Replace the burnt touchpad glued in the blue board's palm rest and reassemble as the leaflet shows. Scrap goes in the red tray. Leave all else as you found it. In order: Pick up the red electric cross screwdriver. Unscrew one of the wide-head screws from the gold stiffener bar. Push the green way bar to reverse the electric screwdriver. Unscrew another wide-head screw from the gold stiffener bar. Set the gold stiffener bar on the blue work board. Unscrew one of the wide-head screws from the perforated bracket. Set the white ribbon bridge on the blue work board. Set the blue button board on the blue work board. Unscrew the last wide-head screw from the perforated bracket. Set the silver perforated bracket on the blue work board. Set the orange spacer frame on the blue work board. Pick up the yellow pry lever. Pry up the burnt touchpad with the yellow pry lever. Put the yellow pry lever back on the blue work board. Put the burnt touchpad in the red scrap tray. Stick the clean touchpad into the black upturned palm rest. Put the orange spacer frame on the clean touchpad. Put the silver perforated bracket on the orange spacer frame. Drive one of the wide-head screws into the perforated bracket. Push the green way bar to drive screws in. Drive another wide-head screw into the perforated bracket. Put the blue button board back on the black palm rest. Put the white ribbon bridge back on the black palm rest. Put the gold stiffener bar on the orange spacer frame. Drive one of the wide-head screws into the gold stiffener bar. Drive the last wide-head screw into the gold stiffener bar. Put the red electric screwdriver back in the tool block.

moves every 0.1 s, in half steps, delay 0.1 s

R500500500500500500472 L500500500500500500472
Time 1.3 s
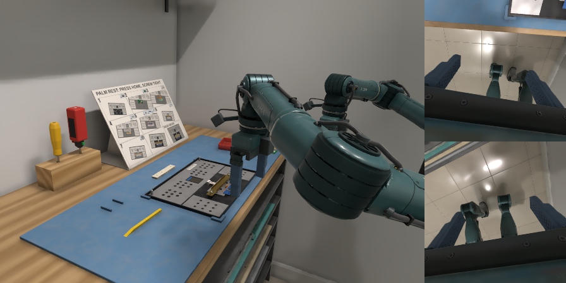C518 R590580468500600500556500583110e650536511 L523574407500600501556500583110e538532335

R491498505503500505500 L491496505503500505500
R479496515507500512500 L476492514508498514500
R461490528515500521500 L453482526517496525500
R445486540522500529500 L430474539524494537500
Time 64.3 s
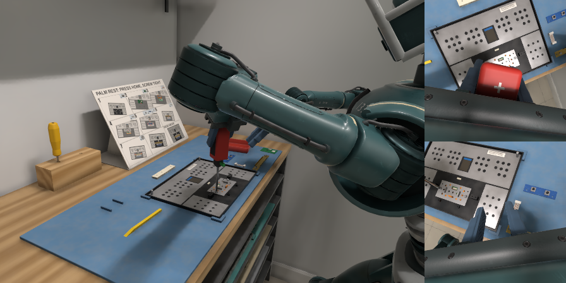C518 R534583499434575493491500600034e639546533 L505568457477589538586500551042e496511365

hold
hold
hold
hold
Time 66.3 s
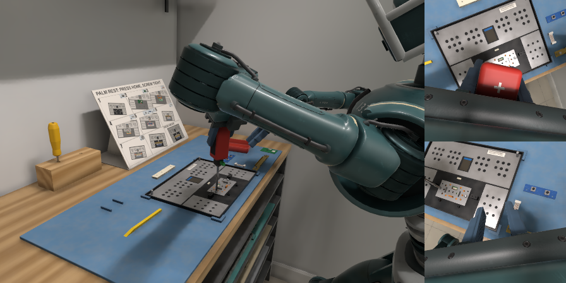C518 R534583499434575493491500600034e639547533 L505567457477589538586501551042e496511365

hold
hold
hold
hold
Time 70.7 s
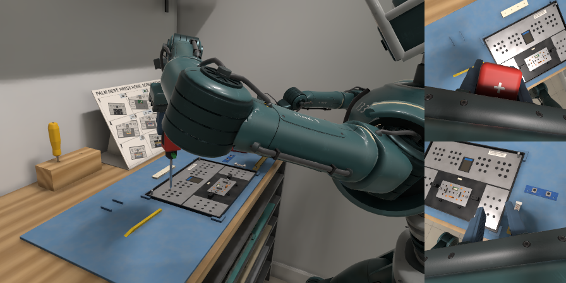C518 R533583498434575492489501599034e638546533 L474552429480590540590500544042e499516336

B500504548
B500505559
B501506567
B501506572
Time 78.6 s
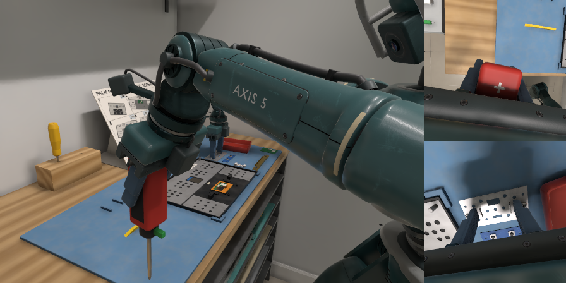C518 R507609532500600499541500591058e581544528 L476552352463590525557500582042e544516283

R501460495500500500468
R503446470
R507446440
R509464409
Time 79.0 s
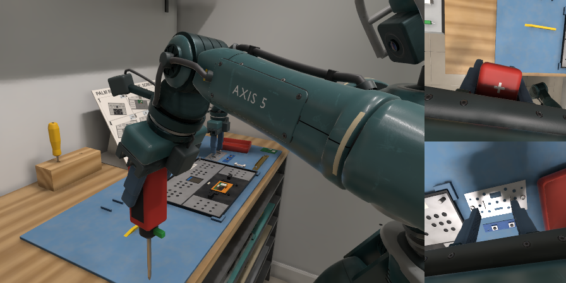C518 R507601528500600500541500591042e583542529 L476552352463590525557500582042e544516283

R511486384
R513498374
R514500371
R514498371
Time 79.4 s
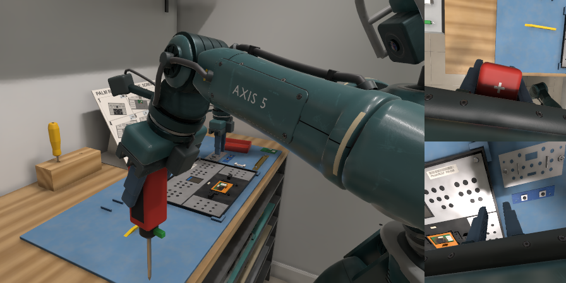C518 R510597507500600500541500591026e582543529 L476552352463590525557500582042e544516283

R514498371e455500487
R512498372e445502481
R511500377
R512508398500500500500
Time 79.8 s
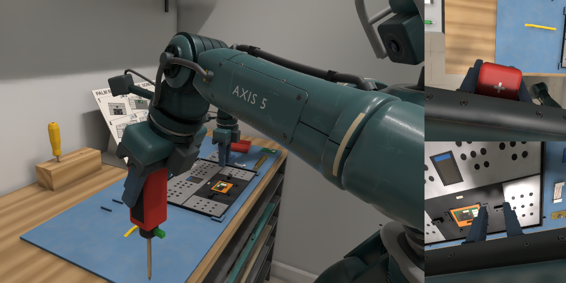C518 R513597480500600500541500591026e573543526 L476552352463590525557500582042e544517283

R507512426
R504516460
R502520487
R500514500
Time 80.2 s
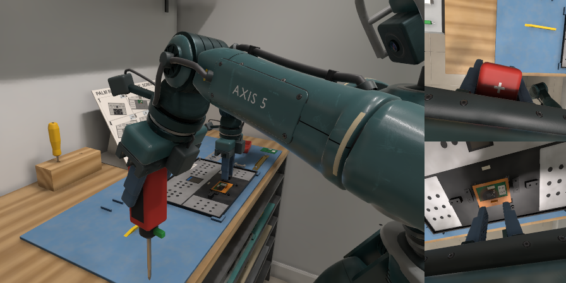C518 R515599463500600500541500591026e563546521 L476552352463590525557500582042e544516283

hold
hold
hold
hold
R500518500
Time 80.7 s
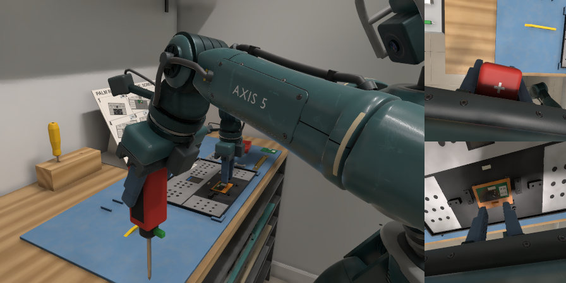C518 R515601463500600500541500591026e563547521 L476552352463590525557500582042e544517283

R502534499
R502534499
R500522500
R500512500
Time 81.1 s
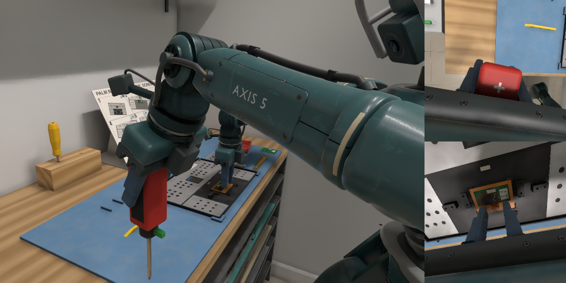C518 R515607463500600500541500591026e563549521 L476552352463590525557500582042e544517283

hold
hold
R500500500498502501474
hold
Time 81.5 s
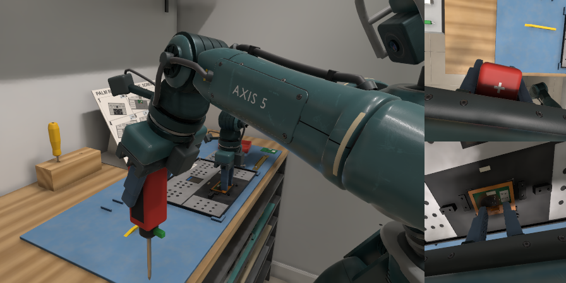C518 R515608463500600500541500591026e563549521 L476552352463590525557500582042e544517283

R500500500500500500500
hold
R500498500
R500492500
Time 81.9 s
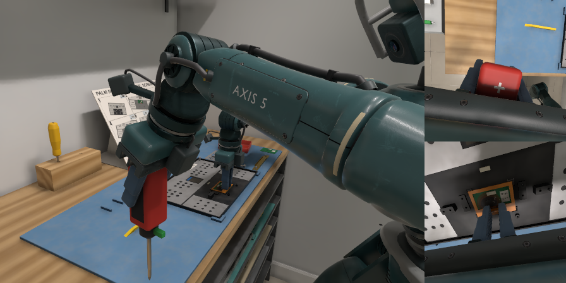C518 R515608463500600499542501591013e564549521 L476552352463590525557500582042e544517283

R500484500
R501474502
R501466502
R500470500
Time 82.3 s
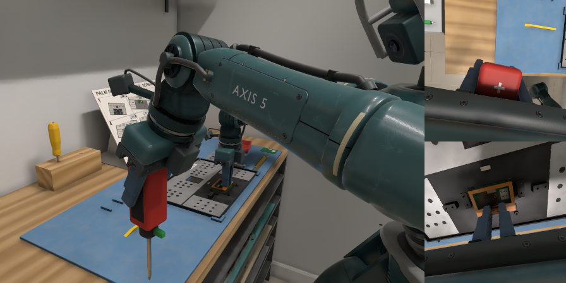C518 R515604463500600499542501591013e564547521 L476552352463590525557500582042e544517283

R502480499
R500490500
R500496500
hold
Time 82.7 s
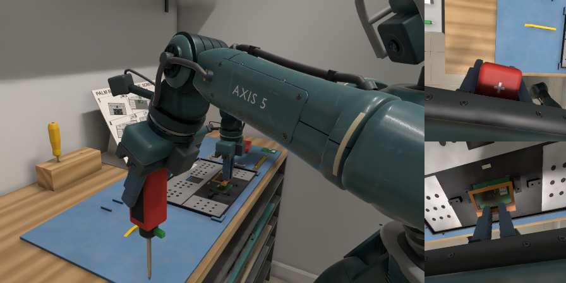C518 R515600463500600499542501591013e564547521 L476552352463590525557500582042e544517283

hold
R507500519
R517500544
R529500573
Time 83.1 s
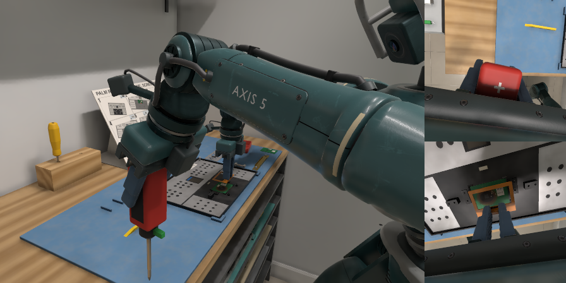C518 R516600466500600499542501591013e565546522 L476552352463590525557500582042e544517283

R539500598
R547500614
R548500620
R549500622
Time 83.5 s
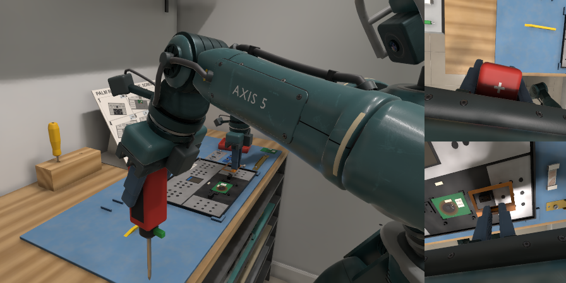C518 R526600490500600499542501591013e590542530 L476552352463589525557500582042e544517283

R549500622
R548502620
R545510611
R530530578502500499500
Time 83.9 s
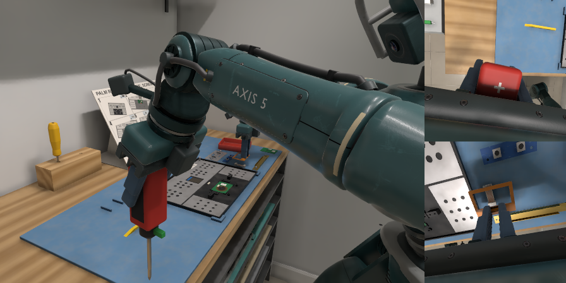C518 R535601516500600499542501591013e609537531 L476552352463589525557500582042e544517283

R516546542
R505542516
R502526503500500500513
R500512500
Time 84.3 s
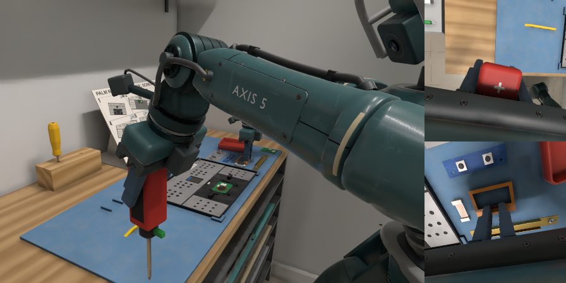C518 R537609521500600499542500591015e610537531 L476552352463590525557500582042e544517283

hold
hold
hold
hold
R502484499
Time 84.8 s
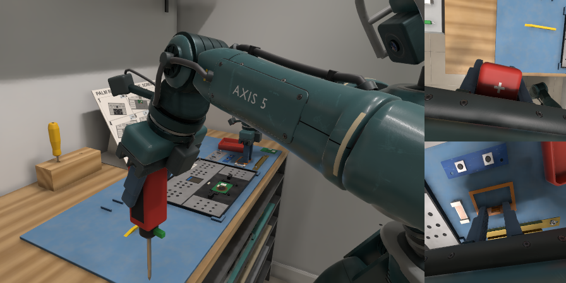C518 R537609521500600499542501591026e610537531 L476552352463590525557500582042e544517283

R500464496500502500493
R485448479500508500500
R468444458500518500500
R449462430500530500500
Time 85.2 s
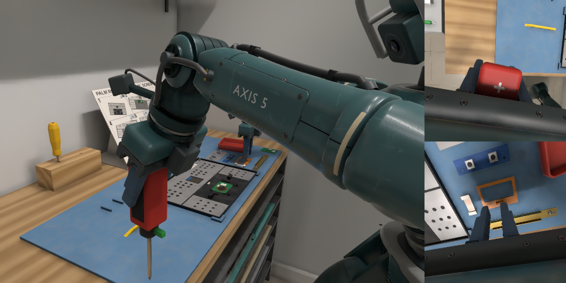C518 R534599517500600499548500588019e608537531 L476552352463590525557500582042e544517283

R435486410500540500500
R428498401500544500500e397522498
R428500398500544500500e392514490
R428498398500544500500e387514478
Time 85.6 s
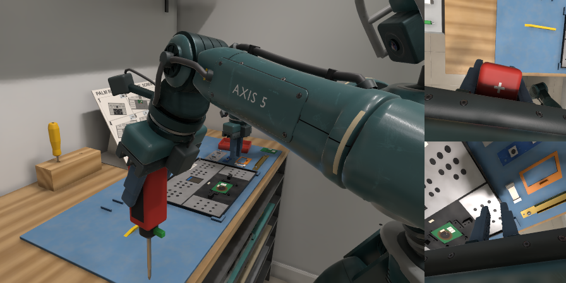C518 R520597496501600500572500569019e587541530 L476552352463589525557500582042e544516283

R429500400500544500500
R428500398499544503500
R428500398499546503500
R428498398500546500500
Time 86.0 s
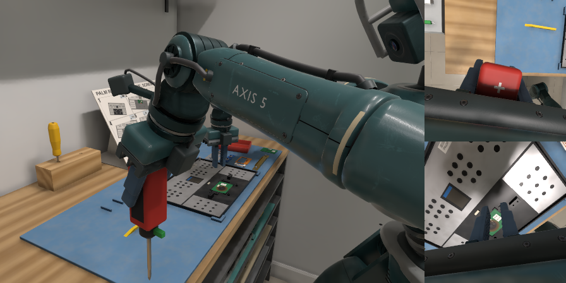C518 R507597477500600500589500546019e569544524 L476552352463590525557500582042e544516283

R429498400500544500500
R429498400499544503500
R429498400499544503500
R429498400500544500500
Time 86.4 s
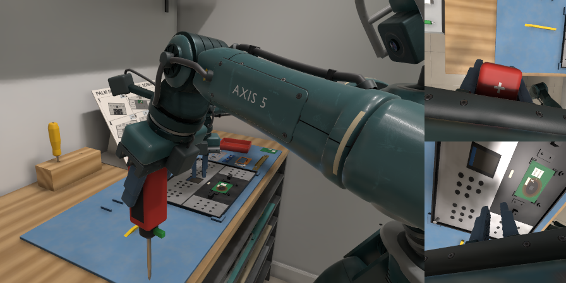C518 R492597455500600500599500514019e548547510 L476552352463590525557500582042e544516283

R428500401500544500500
R428500401499544503500
R429498400499544503500
R430498402499544503500
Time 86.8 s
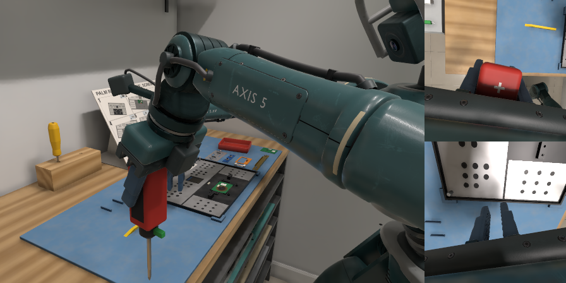C518 R476597433501600500598499482019e532547488 L476552352463590525557500582042e544516283

R433500407500542500500
R444506424500534500500
R459512447499524503500
R479518476
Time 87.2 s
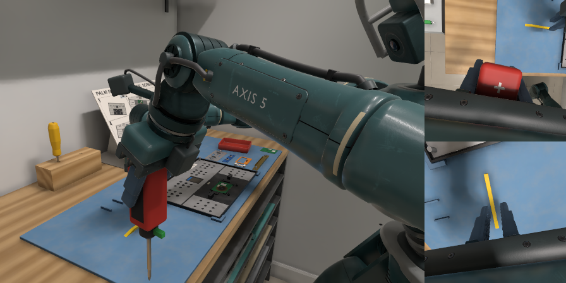C518 R463598413501600500589499454019e523545458 L476552352463590525557500582042e544516283

R491518493499504503500
R496512500
R498504501
hold
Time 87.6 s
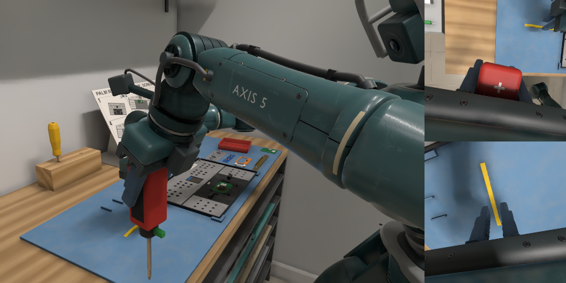C518 R462601413500600499588500452019e523546456 L476552352463590525557500582042e544516283

hold
hold
hold
R498514501
R496530505
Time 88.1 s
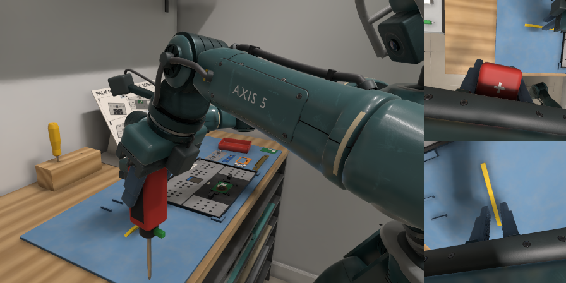C518 R462601413500600499588500452019e524546457 L476552352463590525557500582042e544516283

R498538504502500499500
R498534501
R498526501
R498518501500500500481
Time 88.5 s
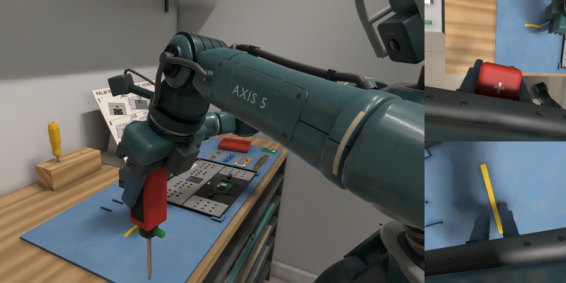C518 R461608413501600500588500452019e524550455 L476552352463590525557500582042e544516283

hold
hold
hold
R502500499
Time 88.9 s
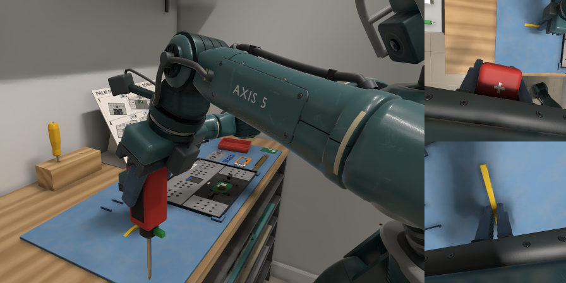C518 R461609413500600500588500452007e524550454 L476552352463590525557500582042e544516283

R502488499
R503468501500502500500
R511444510500510500500
R525434522500520500500
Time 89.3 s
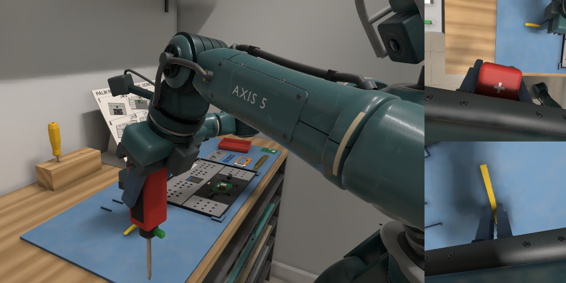C518 R462605413500600500587500451007e524548457 L476552352463590525557500582042e544516283

R549452543500538500500
R572482562499554498500
R584496576499564498500
R588498578499568498500
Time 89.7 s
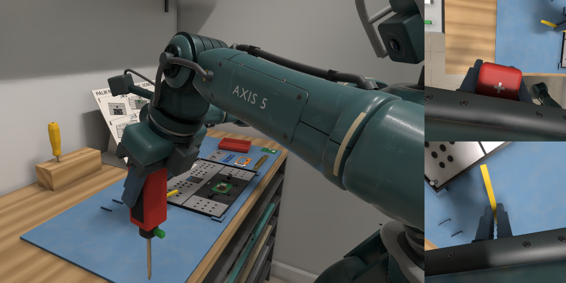C518 R473597424500600500568500426007e528548480 L476552352463590525557500582042e544516283

R591500579501570497500
R591500579501572497500
R592500580501572497500
R592500580501570497500
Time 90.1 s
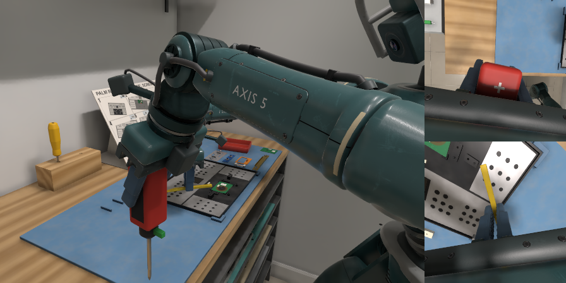C518 R492596441500600500522500402007e541550502 L476552352463590525557500582042e544516283

R588500578500568500500
R587500576500568500500
R573502564501558497500
R554510545501542497500
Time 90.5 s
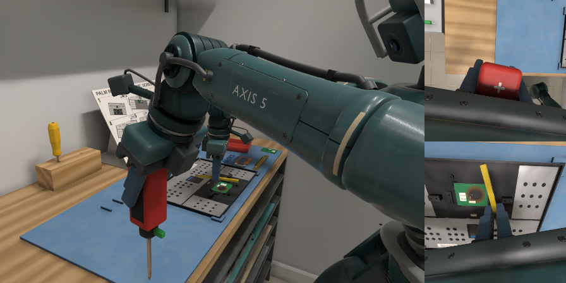C518 R509596456499600500478499402007e555550515 L476552352463590525557500582042e544516283

R529516525501524497500
R512518512
R502512503500502500500
hold
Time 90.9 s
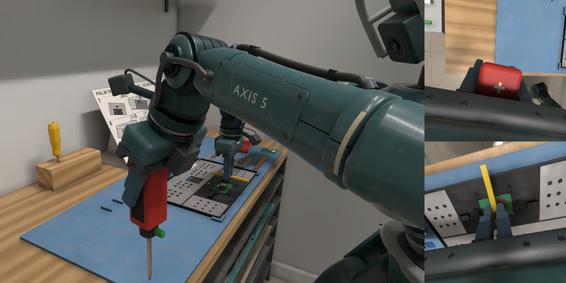C518 R516599463501600500459500409007e563551521 L476552352463590525557500582042e544516283

hold
R517502493497500495500e500494500
R536504483493500488500
R558504473491500480500
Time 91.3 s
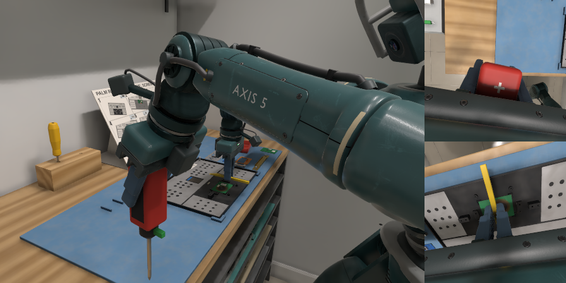C518 R518600461503600498458500409007e564550521 L476552352463590525557500582042e544516283

R573508466488500477500
R564516471489498478500
R546522480492498482500
R522522489496500489500
